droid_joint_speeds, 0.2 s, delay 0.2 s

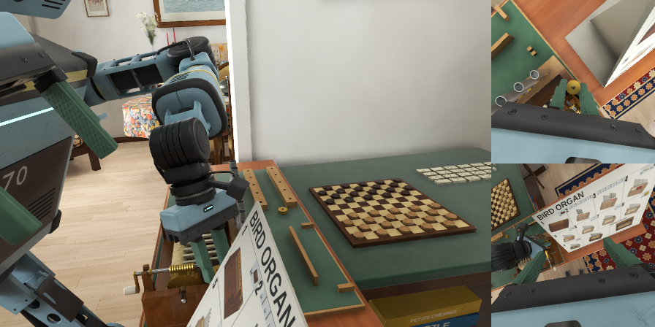R joints 131 73 -65 134 -82 95 -118, 402 -294 365, 49 11 -87, 3 -99 -11, 110. L joints 127 0 -110 93 -94 60 55, 470 -103 117, 21 -18 -96, -64 -76 0, 24. Torso joints 412. Base. Camera 561 -511 453, -8 93 -36, 100 7 -5

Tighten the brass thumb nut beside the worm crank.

[0.00, 0.00, 0.00, 0.00, 0.00, 0.00, 0.00, 0.00, -0.18, 0.11, 0.17, -0.17, 0.31, 0.05, -1.77, 0.64, 0.000, 0.000, 0.000, 0.00]
